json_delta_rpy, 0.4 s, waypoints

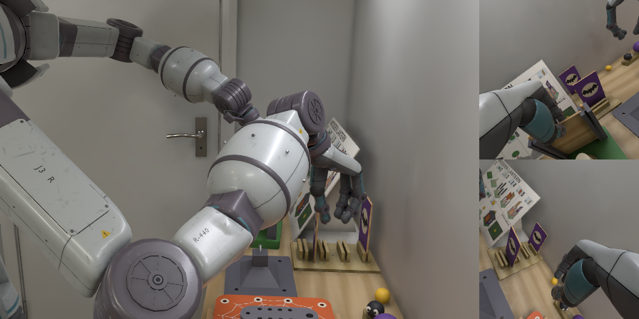R 703 -73 1031, 2 1 -100, 96 28 2, 18, tips 21 39 153, 30 77 155, 6 77 155. L 674 281 1002, 8 -3 -100, -95 28 -9, 2, tips 21 -43 153, 30 -65 155, 6 -65 155. Base. Camera 335 -972 1414, 17 95 -27, 98 -17 2

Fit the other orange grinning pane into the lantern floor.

{"right": {"position": {"x": 66.1, "y": 66.5, "z": 17.8}, "rotation": {"roll": 1.5, "pitch": -4.7, "yaw": -11.1}, "thumb": {"thumb_x": 0.4, "thumb_y": -0.3, "thumb_z": 0.5}, "middle": {"middle_x": 0.0, "middle_y": 0.2, "middle_z": 0.1}}, "left": {"position": {"x": 0.4, "y": 0.2, "z": 13.2}, "grip": 0.08, "thumb": {"thumb_x": 0.0, "thumb_y": 4.8, "thumb_z": -0.2}, "index": {"index_x": 0.0, "index_y": -5.6, "index_z": -0.2}, "middle": {"middle_x": 0.0, "middle_y": -5.6, "middle_z": -0.2}}}
